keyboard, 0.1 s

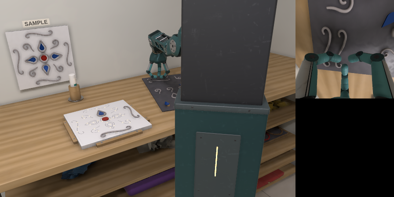R 39 507 1400, 0 100 -1, -13 -1 -99, 20, tips 0 -19 136, 16 9 137, -16 9 137. Base. Camera 538, -2 41 91, 100 4 0

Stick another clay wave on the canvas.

> d1 f3 w3
